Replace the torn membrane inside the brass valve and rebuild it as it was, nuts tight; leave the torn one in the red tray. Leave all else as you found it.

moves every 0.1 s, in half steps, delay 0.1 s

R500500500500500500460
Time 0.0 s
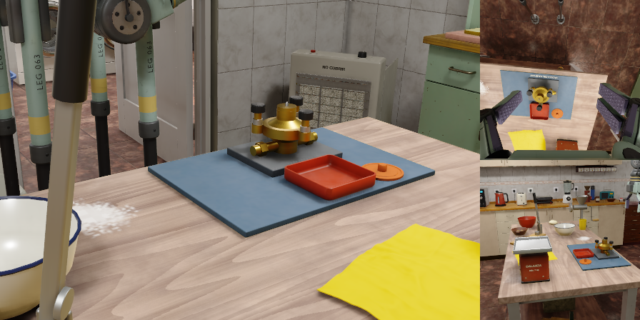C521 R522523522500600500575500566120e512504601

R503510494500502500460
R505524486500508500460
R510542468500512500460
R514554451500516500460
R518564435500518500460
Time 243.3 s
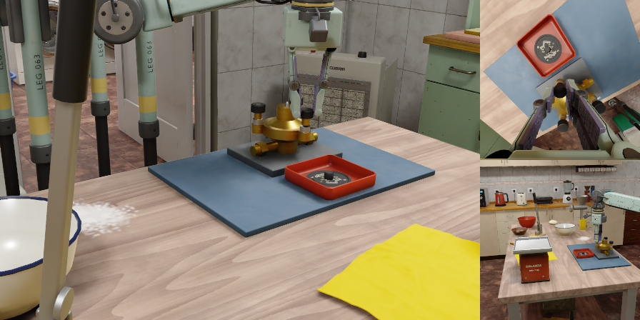C521 R532565476500600500400500499021e529522565

hold
R499502499500476500510
R499502499500448500507
R500500500500418500500
R500498500500398500500
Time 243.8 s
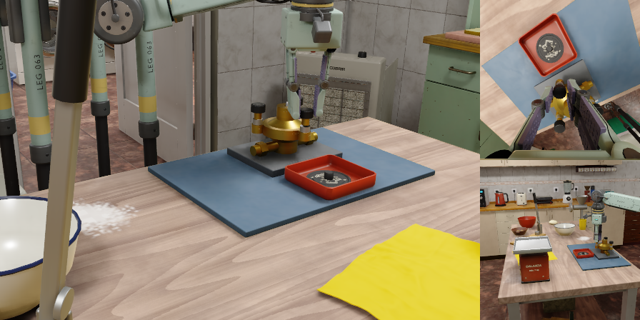C521 R532565476500600500401500484028e528521565

R500498500500386500500
R500498500500384500500
R501500501500384500500
R501500501500384500500
R500500500500386500500
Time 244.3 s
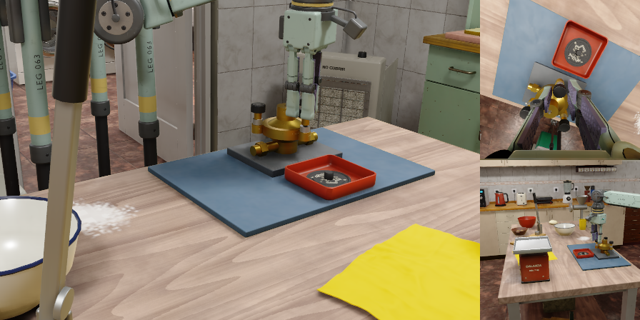C521 R532565476500600500448500414028e526514565

R500498500500384500500e493482502
R500500500500384500500e501504501
R500500500500386500500
R500500500500388500500
R500500500500386500500e489472503
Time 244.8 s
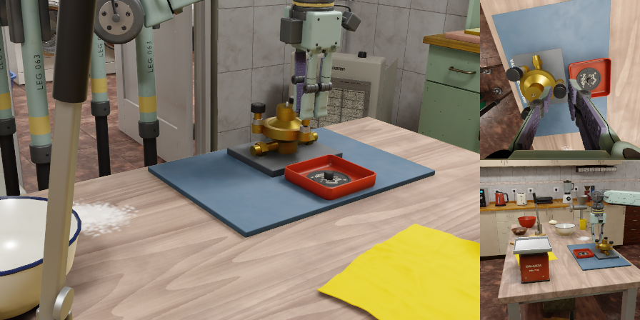C521 R532565476500600500546500411028e525510566

R500500500500406500500
R500500500500432500489e504510501
R500500500500484500500
R500502500500536500500e513532501
R500500500500578500500
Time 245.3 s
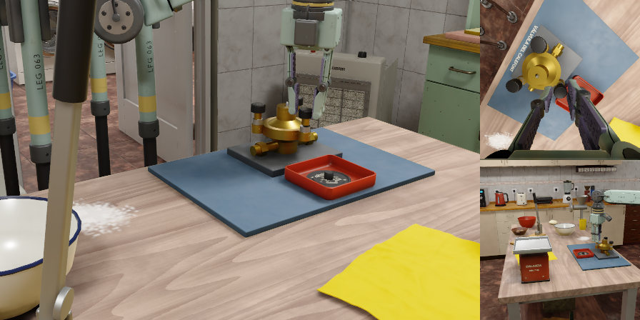C521 R532565476500600500595500468024e524509566

R500500500500602500500
R500500500500614500500
R500500500500614500500
R500500500500614500500
R500500500500616500500
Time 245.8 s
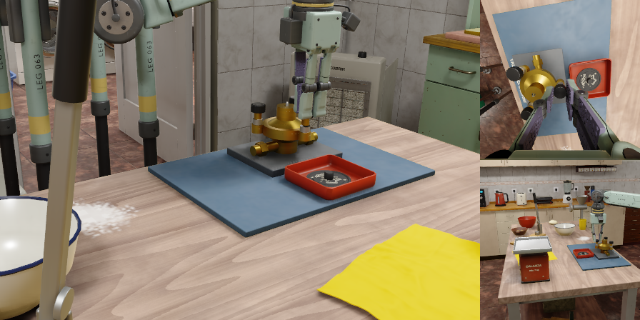C521 R532565476500600500538500408021e527516565

R500500500500616500500e508532497
R500500500500616500500
R500500500500616500500e500500500
R500500500500616500500
R500500500500616500500
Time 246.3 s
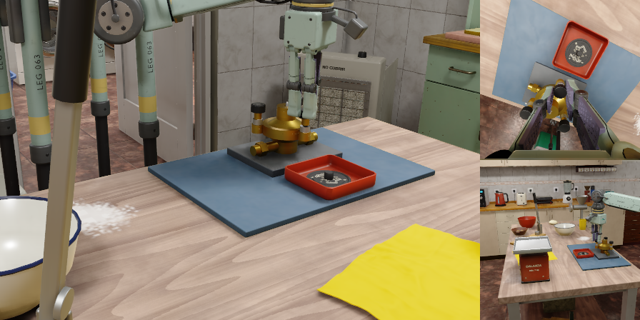C521 R532565476500600500441500419021e528521565

R500500500500614500500e499496501
R500500500500596500500e496484502
R500500500500566500510
R500500500500516500507
R500500500500464500500
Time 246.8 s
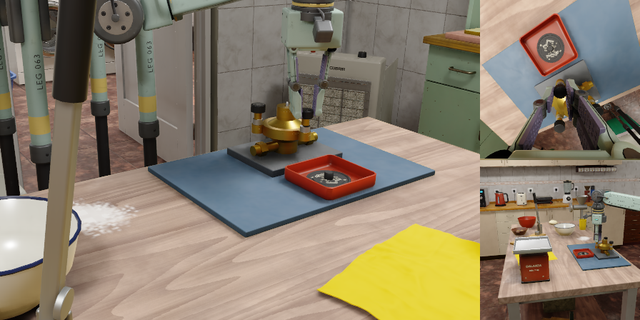C521 R532565476500600500400500493021e528520565

R499500501500420500500
R500500500500398500500
R500500500500388500500
R500500500500386500500
R500500500500384500500
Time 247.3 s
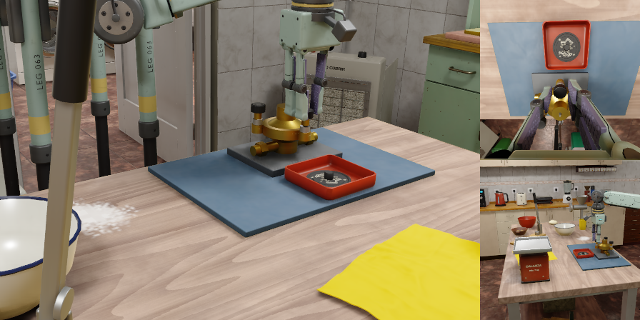C521 R532565476500600500424500434028e527515566

R500500500499386501500
R500498500500386500500e499496501
R500498500500384500500
R499500499500384500500e499498499
R500500500500386500500e501506501
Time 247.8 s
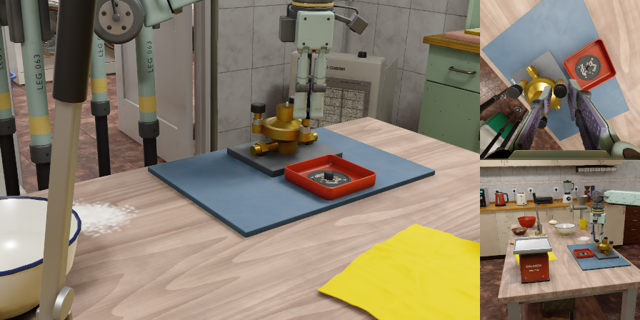C521 R532565476500600500507500400028e525510566

R500500500500386500500
R500500500500390500500
R500500500500404500500e490476502
R500500500500432500489
R500500500500484500500
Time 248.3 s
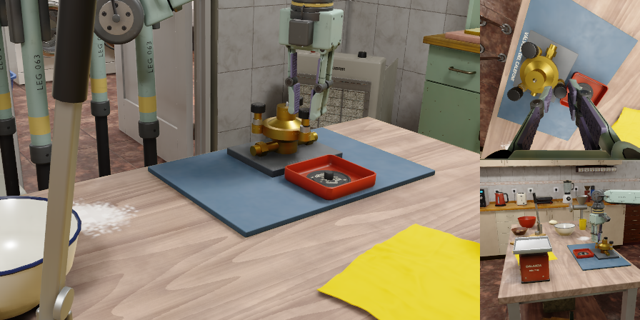C521 R532565476500600500591500458028e524507566

R500500500500536500500
R500500500500578500500
R500502500500602500500
R500500500500612500500
R500500500500616500500
